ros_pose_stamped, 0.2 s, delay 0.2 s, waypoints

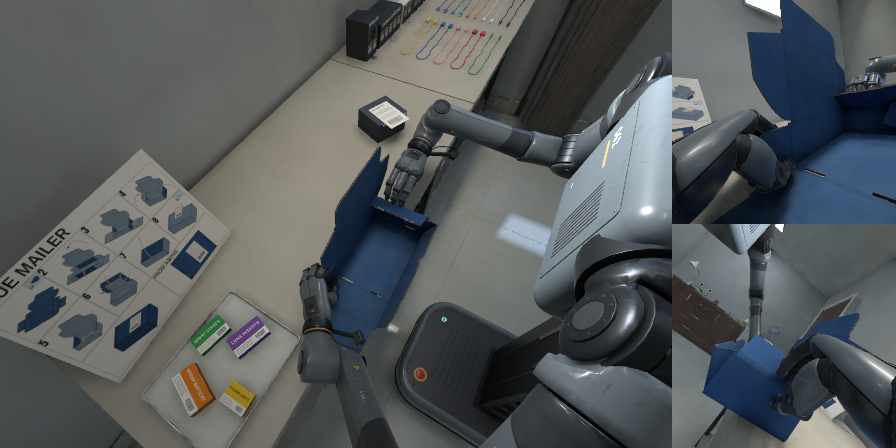R 418 -104 878, -1 69 -72, -1 72 69, 27, tips 17 24 124, 25 66 124, 6 70 124, -15 70 121. L 476 155 817, 12 -75 -65, -74 36 -56, 7, tips 21 -38 120, 25 -62 124, 6 -62 124, -14 -67 120. Base. Camera 269 419 1565, 31 -45 -84, -85 -52 -4
right_pose: {position: {x: 0.4183, y: -0.1042, z: 0.8778}, orientation: {x: 0.007, y: -0.928, z: -0.372, w: 0.003}}
right_gripper: {position: 0.0270}
right_thumb: {thumb_x: 0.0169, thumb_y: 0.0240, thumb_z: 0.1238}
right_index: {index_x: 0.0252, index_y: 0.0655, index_z: 0.1240}
right_middle: {middle_x: 0.0056, middle_y: 0.0695, middle_z: 0.1244}
right_ring: {ring_x: -0.0146, ring_y: 0.0700, ring_z: 0.1208}
left_pose: {position: {x: 0.4762, y: 0.1549, z: 0.8173}, orientation: {x: 0.396, y: -0.816, z: 0.402, w: 0.121}}
left_gripper: {position: 0.0075}
left_thumb: {thumb_x: 0.0205, thumb_y: -0.0380, thumb_z: 0.1199}
left_index: {index_x: 0.0249, index_y: -0.0619, index_z: 0.1242}
left_middle: {middle_x: 0.0056, middle_y: -0.0621, middle_z: 0.1241}
left_ring: {ring_x: -0.0144, ring_y: -0.0670, ring_z: 0.1204}
base: {forward: 0.0000, left: 0.0000, turn_left: 0.000}

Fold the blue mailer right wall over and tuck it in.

right_pose: {position: {x: 0.4211, y: -0.0909, z: 0.8761}, orientation: {x: 0.011, y: -0.930, z: -0.366, w: 0.005}}
right_gripper: {position: 0.0296}
right_thumb: {thumb_x: 0.0170, thumb_y: 0.0241, thumb_z: 0.1238}
right_index: {index_x: 0.0262, index_y: 0.0725, index_z: 0.1250}
right_middle: {middle_x: 0.0056, middle_y: 0.0696, middle_z: 0.1249}
right_ring: {ring_x: -0.0151, ring_y: 0.0698, ring_z: 0.1209}
left_pose: {position: {x: 0.4774, y: 0.1529, z: 0.8110}, orientation: {x: 0.400, y: -0.824, z: 0.383, w: 0.116}}
left_gripper: {position: 0.0224}
left_thumb: {thumb_x: 0.0167, thumb_y: -0.0227, thumb_z: 0.1227}
left_index: {index_x: 0.0249, index_y: -0.0628, index_z: 0.1241}
left_middle: {middle_x: 0.0056, middle_y: -0.0622, middle_z: 0.1242}
left_ring: {ring_x: -0.0144, ring_y: -0.0669, ring_z: 0.1212}
base: {forward: 0.0000, left: 0.0000, turn_left: 0.001}
